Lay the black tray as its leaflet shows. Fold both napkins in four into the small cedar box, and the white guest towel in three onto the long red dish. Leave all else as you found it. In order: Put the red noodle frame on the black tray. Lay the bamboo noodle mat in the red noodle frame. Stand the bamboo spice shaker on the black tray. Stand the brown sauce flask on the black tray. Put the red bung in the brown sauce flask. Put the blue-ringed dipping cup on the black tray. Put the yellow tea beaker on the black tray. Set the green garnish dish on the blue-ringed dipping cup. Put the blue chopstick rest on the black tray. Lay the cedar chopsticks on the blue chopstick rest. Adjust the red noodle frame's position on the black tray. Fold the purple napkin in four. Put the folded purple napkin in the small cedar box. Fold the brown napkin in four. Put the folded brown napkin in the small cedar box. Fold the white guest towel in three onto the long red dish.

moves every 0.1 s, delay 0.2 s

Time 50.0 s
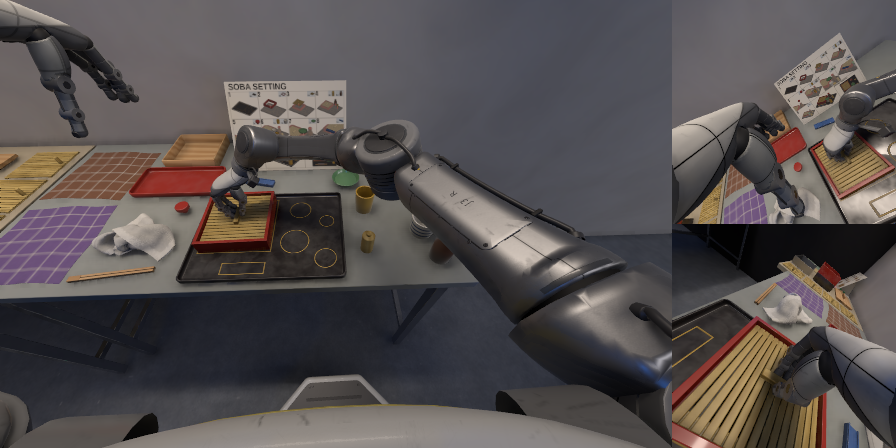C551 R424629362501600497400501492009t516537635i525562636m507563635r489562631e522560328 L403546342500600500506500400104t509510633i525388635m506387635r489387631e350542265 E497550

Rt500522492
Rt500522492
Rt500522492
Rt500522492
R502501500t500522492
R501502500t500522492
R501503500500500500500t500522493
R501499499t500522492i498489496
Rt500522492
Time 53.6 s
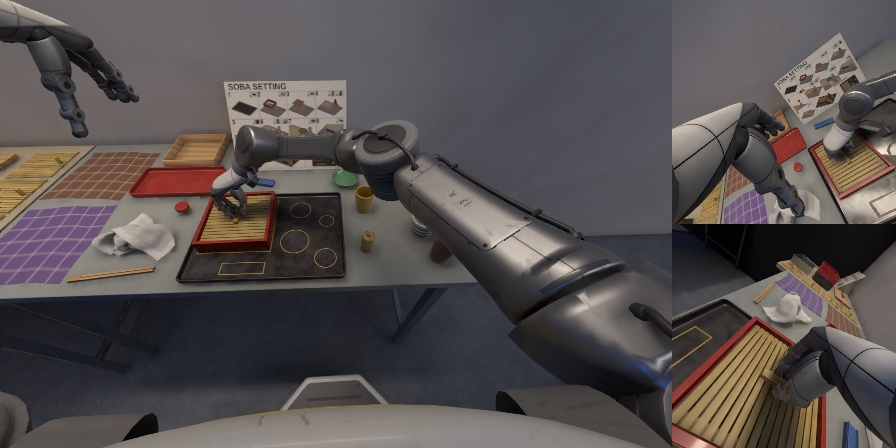C551 R424629362501600497400501493013t516535635i525564636m507565635r489564631e521560327 L403546342500600500506500400104t509510633i525388635m506387635r489387631e350542265 E497550

Rt499491499i500510500m500511500r500511500
R502499499t499492500i500510500m500511500r500511500
R502498499t500501500i500501500m500501500r500501500
R502492499t500499500i500501500m500501500r500501500
R502484499t499496500i500503500m500504500r500503500
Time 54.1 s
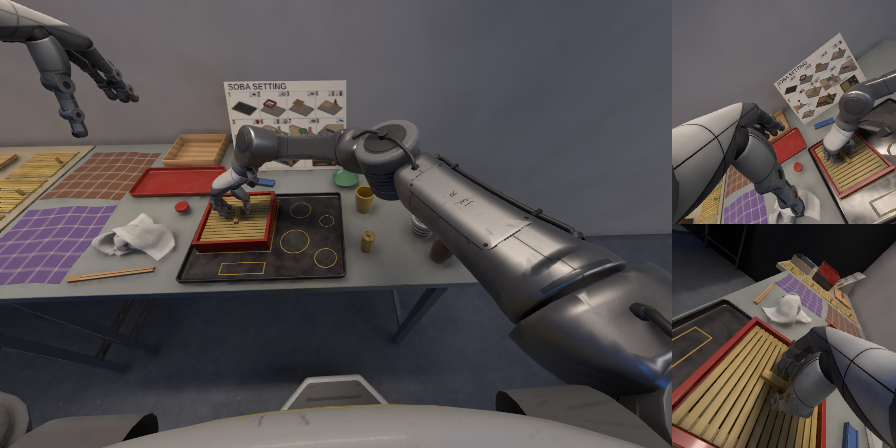C551 R424629362501600497400501493042t514522634i525580635m507581635r489580631e522560327 L403545342500600500506500400104t509510633i525388635m506387635r489387631e350542265 E497550

R504474499t499492500i500508500m500509500r500508500
R507467498t498490500i500510500m500510500r500510500
R517467496t499492500i500508500r500508500
R529472492
R538483490500500500500
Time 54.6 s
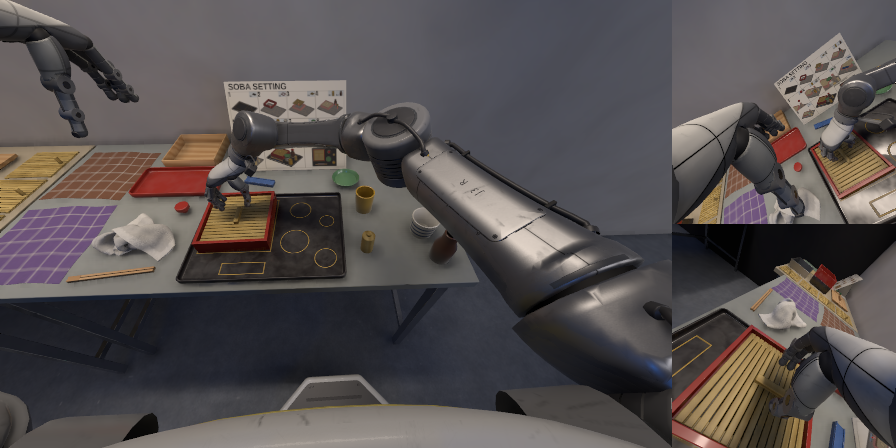C551 R425619362501600497400501493057t513515634i525587635m507589635r489588631e525552329 L403546342500600500506500400104t509510633i525388635m506387635r489387631e350542265 E497550

R543493489
R545498488500500500500
R545499487
R545499487
R546500487
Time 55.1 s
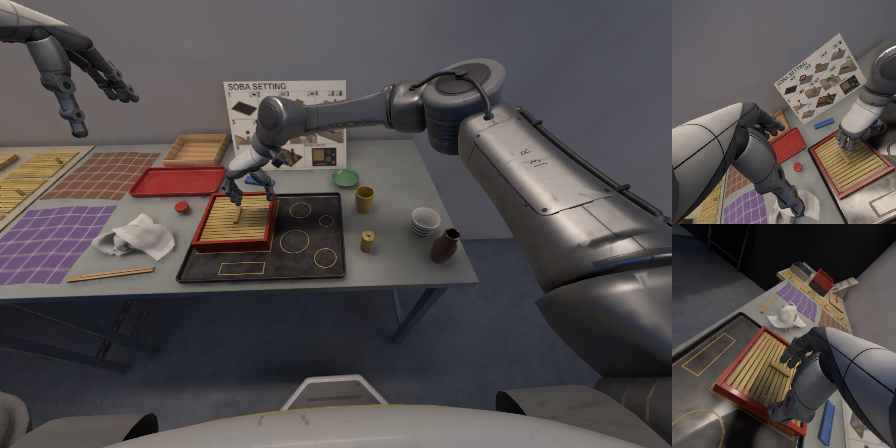C551 R445611358500600499400500493065t512510634i525591635m507592635r489592631e548541334 L403545342500600500506500400104t509510633i525388635m506387635r489387631e350542265 E497550

R546500488500501500500
R546500488
R545499487
R545500487
R545500488
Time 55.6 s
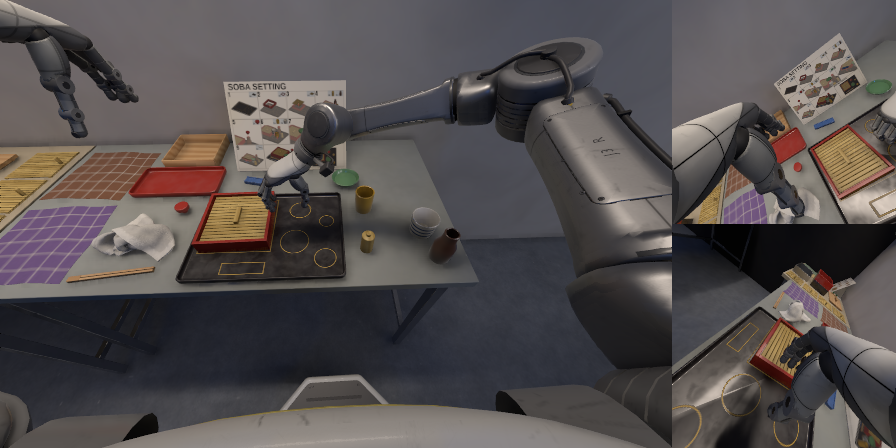C551 R469611351500600500400499494065t512510634i525591635m507592635r489592631e572535332 L403545342500600500506500400104t509510633i525388635m506387635r489387631e349542265 E497550

R546500488500500499500
R546501488
R545501488500500500500
R545505489
R544511491
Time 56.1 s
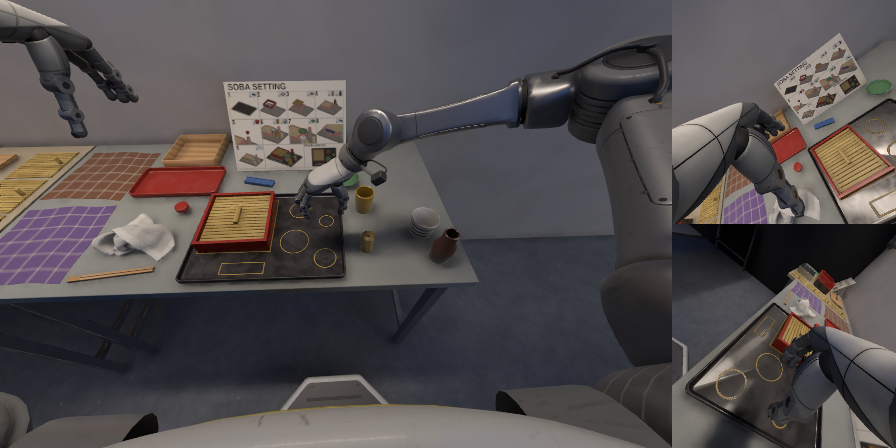C551 R493611345500600500400500495065t512510634i525591635m507592635r489592631e595532325 L403545342500600500506500400104t509510633i525388635m506387635r489387631e349542265 E497550

R540515494
R535516495
R527514496
R519510497
R511505498
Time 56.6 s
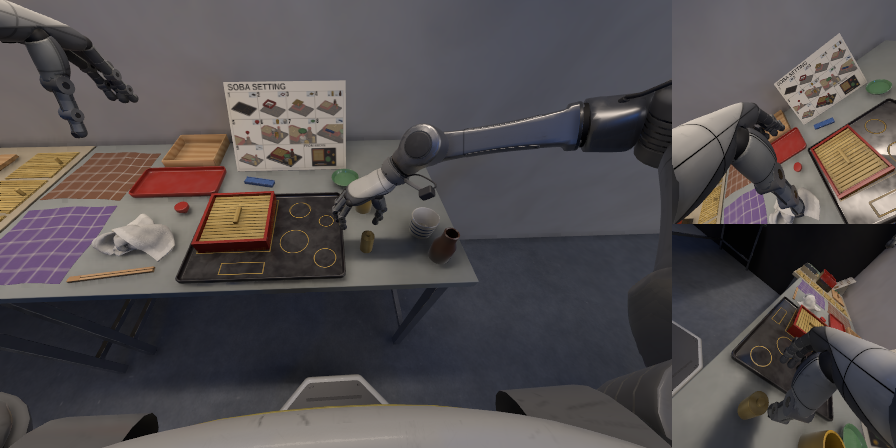C551 R514616341499600501400499495065t512510634i525591635m507592635r489592631e613536315 L403545342500600500506500400104t509510633i525388635m506387635r489387631e349542265 E497550

hold
hold
hold
hold
hold
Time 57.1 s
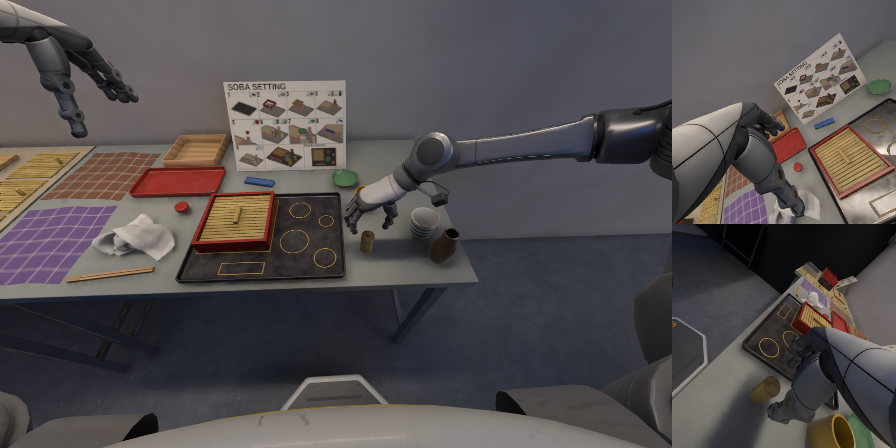C551 R520619341500600500400500495065t512510634i525591635m507592635r489592631e617538312 L403545342500600500506500400104t509510633i525388635m506387635r489387631e349542265 E497550

R499500499
hold
hold
hold
R501511499500501500500t501505500i500497500m500497500r500497500
R501523499t501506500i500495500m500495500r500495500
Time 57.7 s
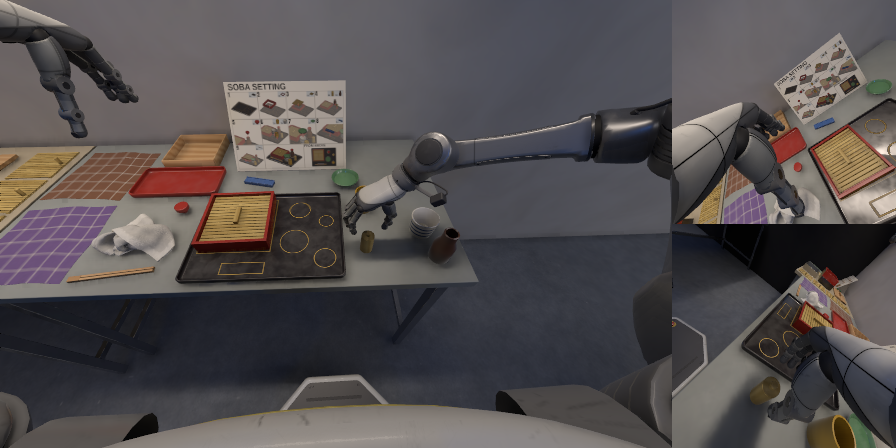C551 R519620341500600500400500495065t512510634i525591635m507592635r489592631e617538312 L403545342500600500506500400104t509510633i525388635m506387635r489387631e349542265 E497550

R501528499i500495500r500495500
R501526500t500503500i500499500m499500500
R500516499t500509499i500495500m500498500
Rt500501500i500499500m500499500
Rt500507500i500495500m500496500
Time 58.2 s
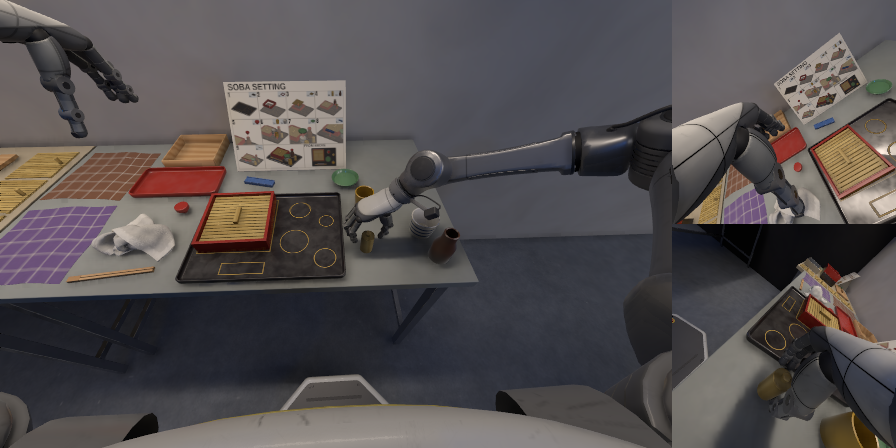C551 R519631341500600500400500495055t513516634i525587635m507588635r489587631e615545314 L403545342500600500506500400104t509510633i525388635m506387635r489387631e349542265 E497550

Rt499496500i500501500m500499500
Rt500499500i500499500m500499500r500498500
Rt500502500i500496500m500496500r500495500
Rm500495500
Rt501504500i500495500m500495500r500495500
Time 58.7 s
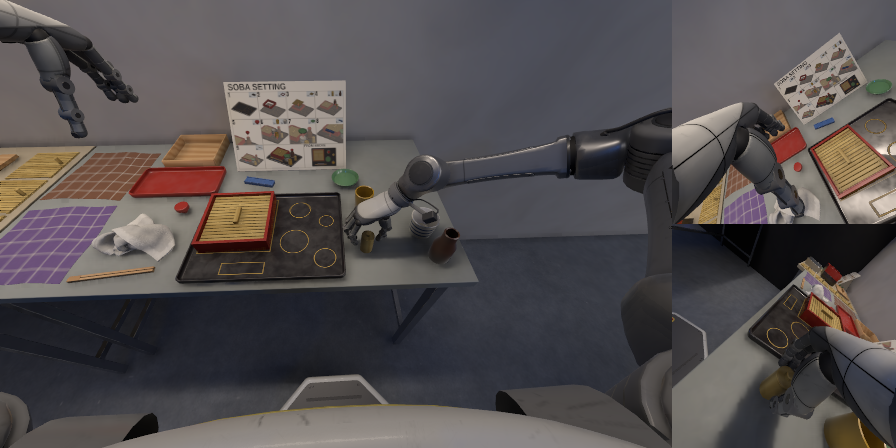C551 R519632341500600500400500495049t513519634i525584635m507585635r489586631e615546314 L403545342500600500506500400104t509510633i525388635m506387635r489387631e349542265 E497550

Rt501503500i500495500m500495500r500495500
Rt500503500i500495500m500495500r500495500
Rt500503500i500495500m500495500r500495500
Rt501503500i500495500m500495500r500495500
Rt500501500i501500500m500495500r500495500
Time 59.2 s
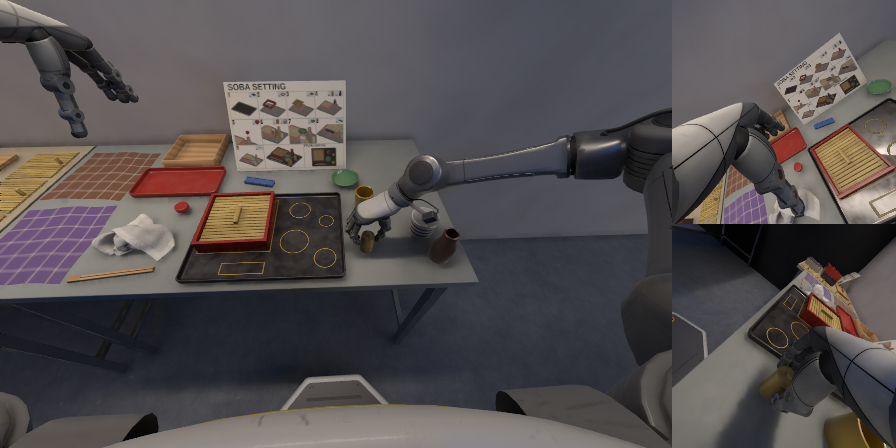C551 R519632341500600500400500495035t514524634i525575635m507577635r489578631e615546314 L403545342500600500506500400104t509510633i525388635m506387635r489387631e349542265 E497550

Rt500499500i500501500m500495500r500495500
Rt500501500i500498500m500501500r500495500
R501500499t501507499i499495499m500500499r500496500
Rt501511498i499494499m500499499
Rt501509498
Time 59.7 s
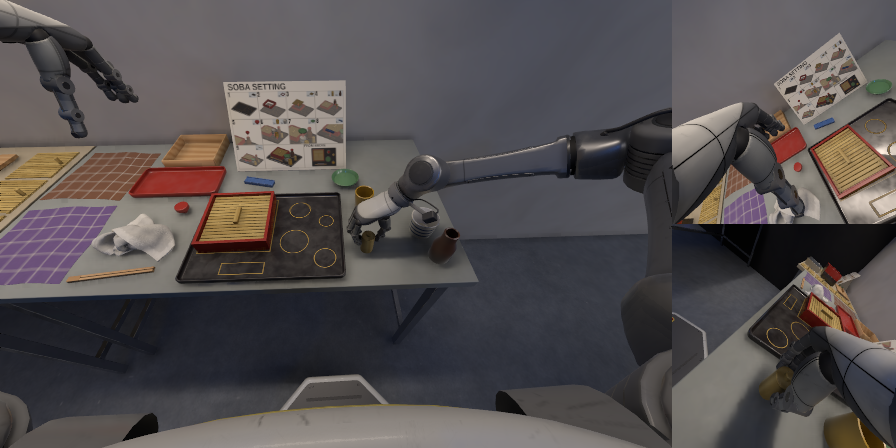C551 R519632341500600500400500495032t514524634i525573636m507572636r489570631e615546314 L403545342500600500506500400104t509510633i525388635m506387635r489387631e349542265 E497550

Rt501508499m500498500r500499500
Rt500508499i500494499
Rt500508499
Rt500508498
hold
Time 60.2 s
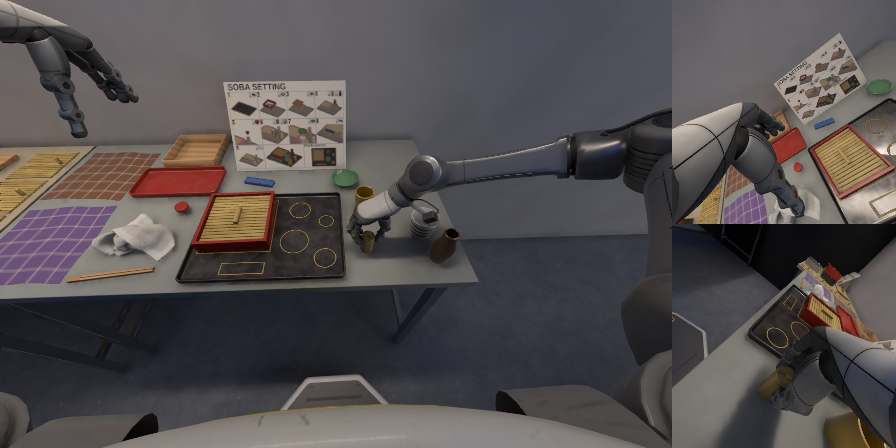C551 R519632341500600500400500495030t515526634i525573636m507572635r489567631e615546314 L403545342500600500506500400104t509510633i525388635m506387635r489387631e349542265 E497550

R501498499
R501494499
R500488499
R499480499
R497475501
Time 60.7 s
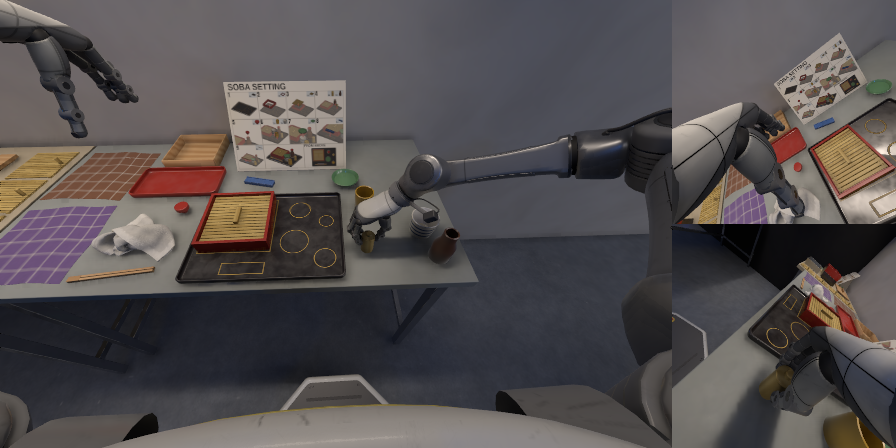C551 R519631341500600500400500495030t515526634i526573636m507572635r489567631e615545314 L403546342500600500506500400104t509510633i525388635m506387635r489387631e349542265 E497550

R490478508
R482485515
R476492519
R475496521
R475497521t500509499i499493498m500497499
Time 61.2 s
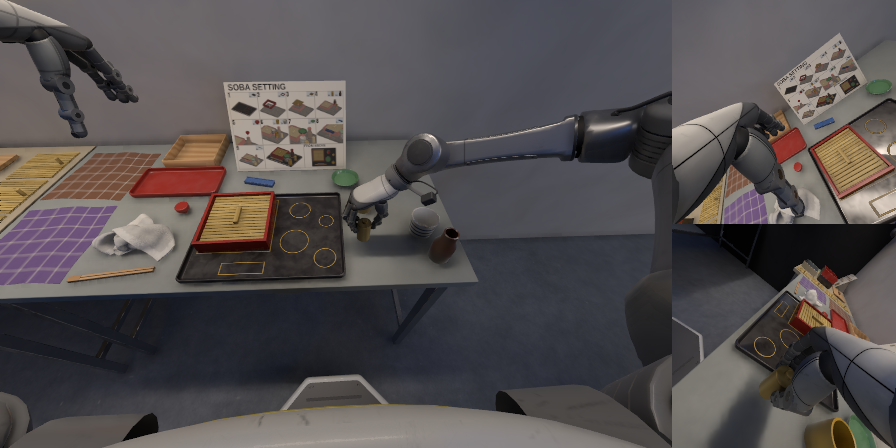C551 R515621345500600500400500495030t515526634i526573636m507572635r489567631e612540316 L403545342500600500506500400104t509510633i525388635m506387635r489387631e349542265 E497550

R475498520t500510498
R475498519t501511498i499492498m500496499
R475498520t501511498
R475498520t501511498m500497499
R477500519t501511498
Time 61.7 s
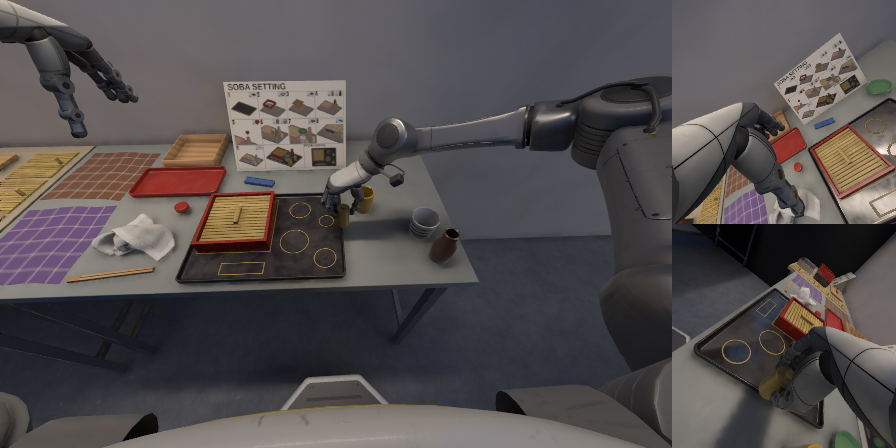C551 R501620356500600499400500495029t515526634i525572636m507572635r489567631e598542325 L403545342500600500506500400104t509510633i525388635m506387635r489387631e349542265 E497550

R483508514t501511498
R490516508t501511498
R497518503t501511498
R501514500t501511498
R502506499t501511498
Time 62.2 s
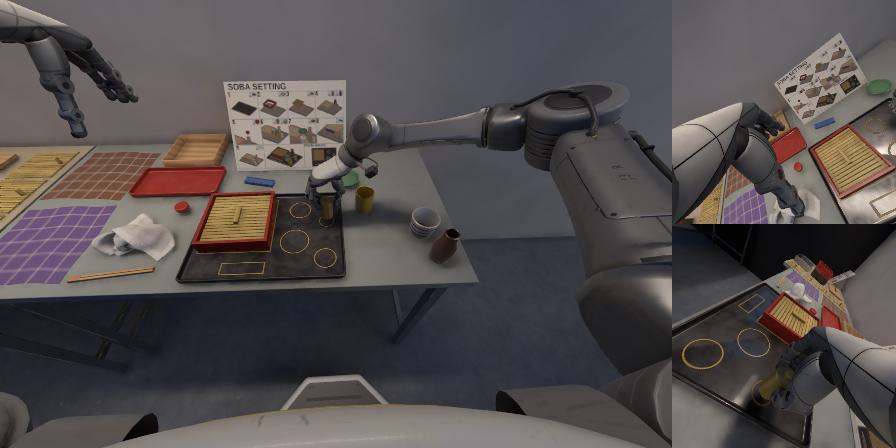C551 R490623365500600499400500495029t515526634i526572636m507572635r489567631e586547330 L403546342500600500506500400104t509510633i525388635m506387635r489387631e349542265 E497550

R501501498t501511498
Rt501511498
Rt501511498
R501500499t501511498
R501504499t501511498
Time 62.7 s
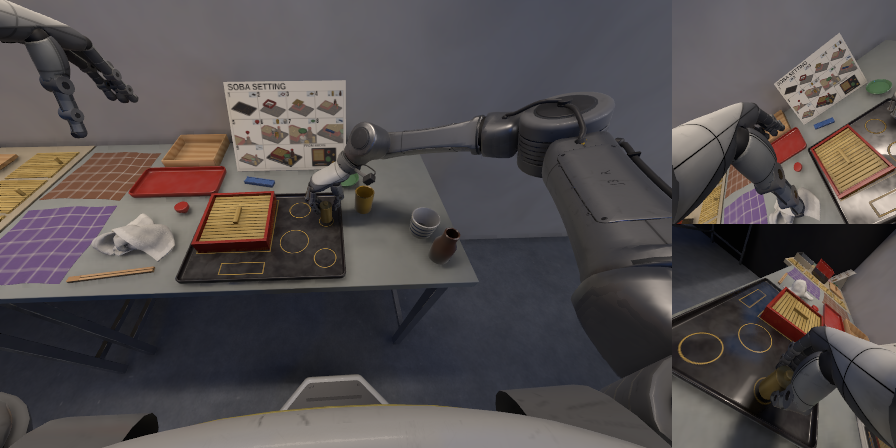C551 R490627365500600500400500495029t515526634i526572636m507572635r489567631e586550330 L403546342500600500506500400104t509510633i525388635m506387635r489387631e349542265 E497550

R500507498t501511498
R500505498t501511497
Rt501511497
Rt501511498
Rt501511498
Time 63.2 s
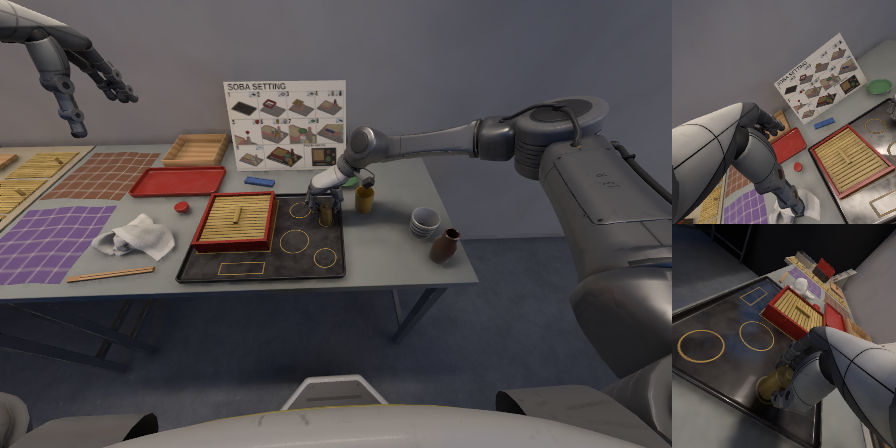C551 R489630365500600500400500495029t515527634i526572636m507572635r489567631e585551330 L403546342500600500506500400104t509510633i525388635m506387635r489387631e349542265 E497550

Rt501511498
R501500499t501511498
Rt501511498
R501501499t501511498
R501501499t501511498
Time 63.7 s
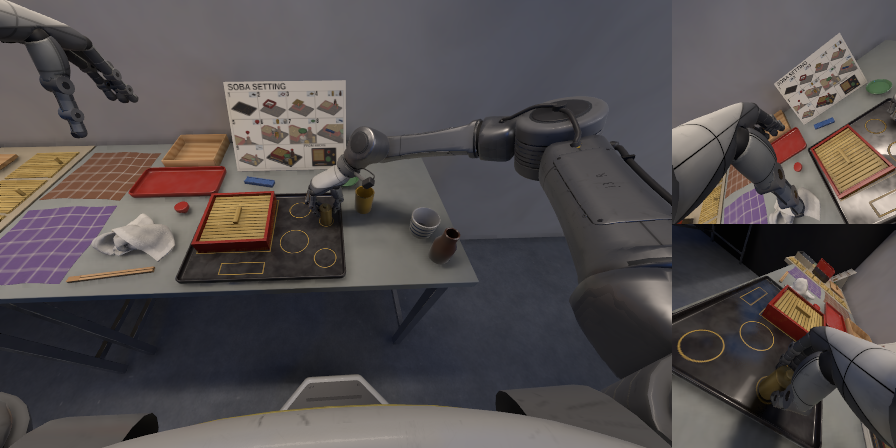C551 R489630365500600500400500495029t515526634i526572636m507572635r489567631e585552330 L403546342500600500506500400104t509510633i525388635m506387635r489387631e349542265 E497550

R501502499t501511498
R501503499t501511498
R501499499t501511498
Rt501511497
Rt501511498
Rt501511498
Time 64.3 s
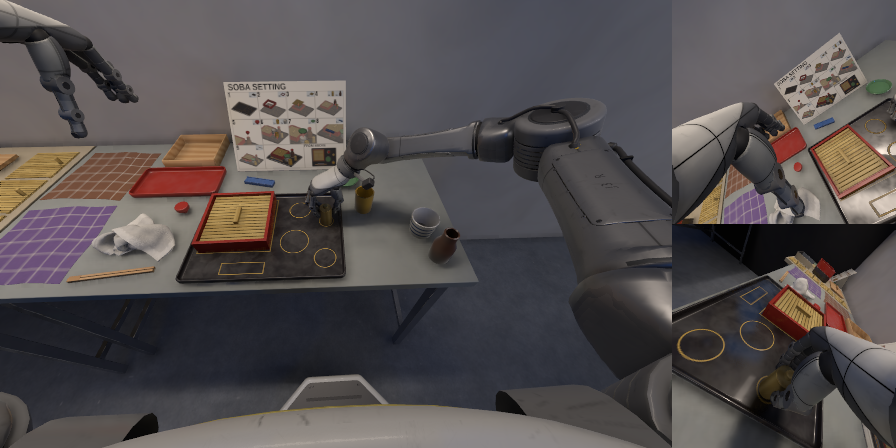C551 R489630365500600500400500495029t515526634i526572636m507571635r489567631e585552330 L403546342500600500506500400104t509510633i525388635m506387635r489387631e349542265 E497550

hold
Rt501511498
Rt501511498
Rt500505499i499497499m500499499
Rt500499500i500501500m500501500
Rr500501500
Rm500501500
Rt500499500i500501500m500501500r500502500
Ri500502500m500502500r500502500
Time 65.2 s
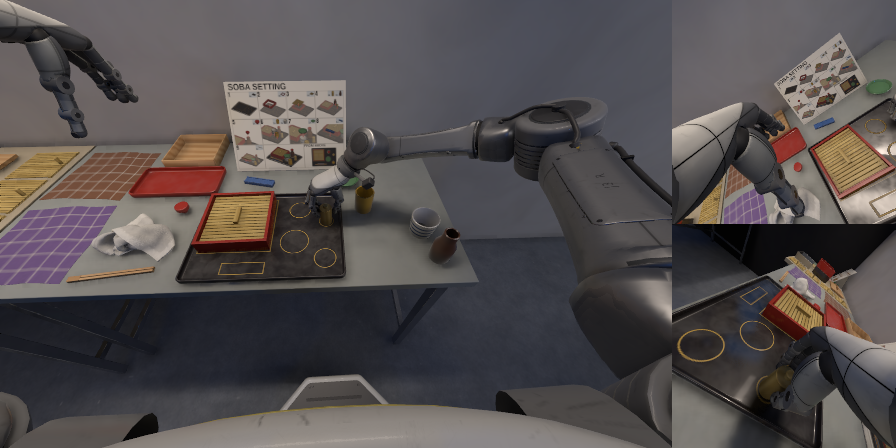C551 R489630365500600500400500495032t514525634i526573636m507573635r489567631e585552330 L403545342500600500506500400104t509510633i525388635m506387635r489387631e349542265 E497550

Rt499495500i500506500m500506500r500506500
Rt499493500i500509500m500509500r500512500
Rt499491500i499510500m500510500r500516500
Ri499508499m500509500r500514500
Ri500504500
Ri500502500
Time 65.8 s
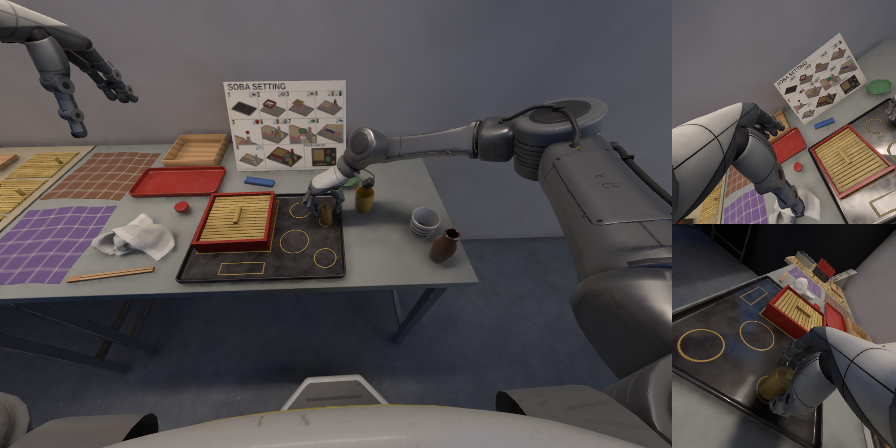C551 R489630365500600500400500495049t513517634i525583636m507582635r489581631e585552330 L403546342500600500506500400104t509510633i525388635m506387635r489387631e349542265 E497550

hold
hold
hold
R501492499t500498500i500502500m500502500r500502500
R501483499
R502474498
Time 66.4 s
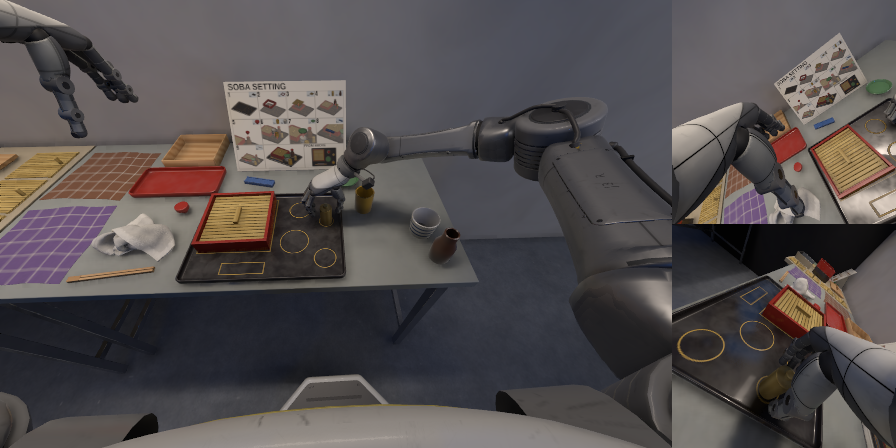C551 R489630365500600500400500495058t513514634i525588636m507588635r489589631e585552330 L403546342500600500506500400104t509510633i525388635m506387635r489387631e349542265 E497550

R506470496
R518472492
R530477488500501500500
R538484486
R541489484499502500500
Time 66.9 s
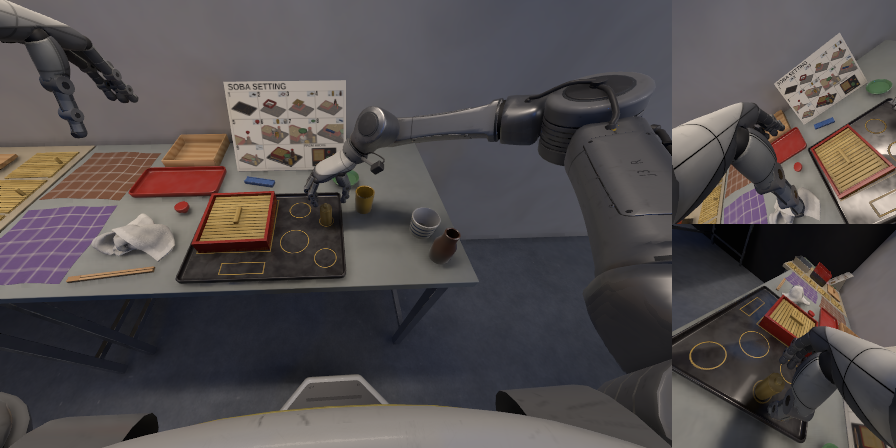C551 R495617363500600501400500496061t512512634i525590636m507590635r489590631e590543328 L403546342500600500506500400104t509510633i525388635m506387635r489387631e349542265 E497550

R541491484
R540492484499501500500
R540492484499501500500
R541491484500502500500
R541491484
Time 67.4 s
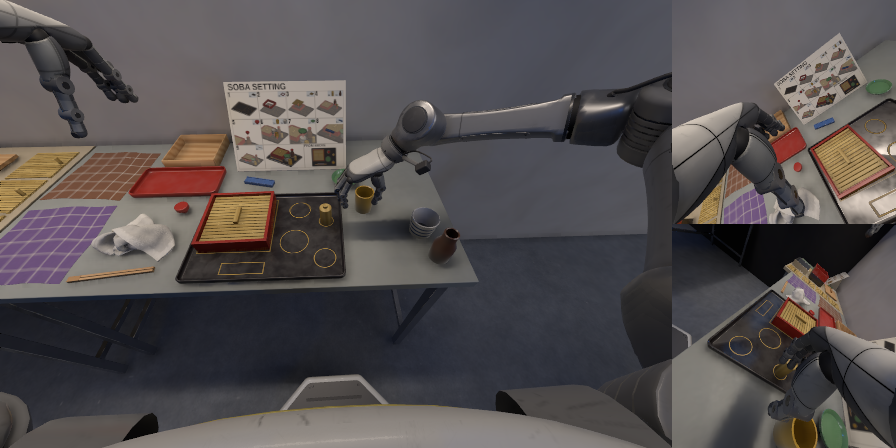C551 R515611355500600500400500499061t512512634i525590636m507590635r489590631e609537318 L403545342500600500506500400104t509510633i525388635m506387635r489387631e349542265 E497550

R541492483499501499500
R541492483499501499500
R540491484499502500500
R541492484
R541493484499501500500
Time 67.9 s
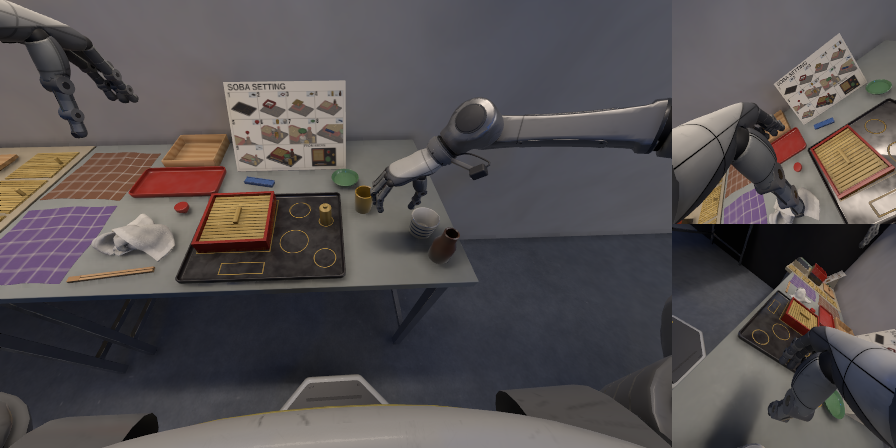C551 R537606347500600501400500501061t512512634i525590636m507590635r489590631e627533302 L403545342500600500506500400104t509510633i525388635m506387635r489387631e349542265 E497550

R540495483
R539498482499501499500
R536501483
R532503485
R525503488
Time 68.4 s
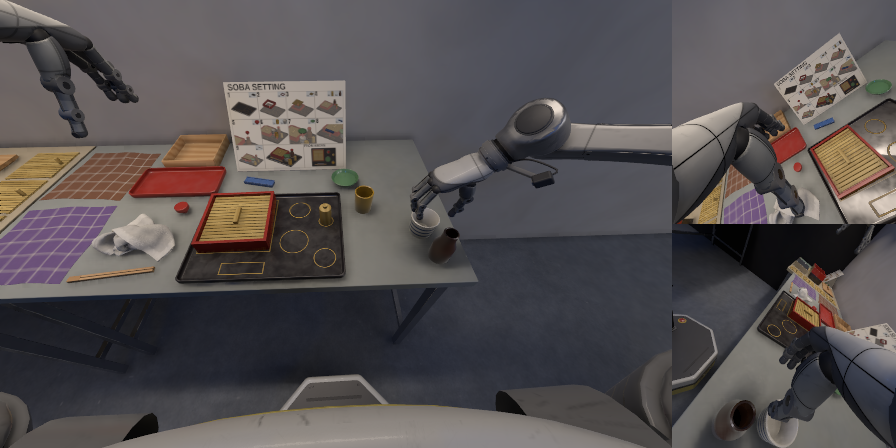C551 R559604338500600500400500504061t512512634i525590636m507590635r489590631e639531282 L403545342500600500506500400104t509510633i525388635m506387635r489387631e349542265 E497550

R517503491
R509502495
hold
R500499499
hold
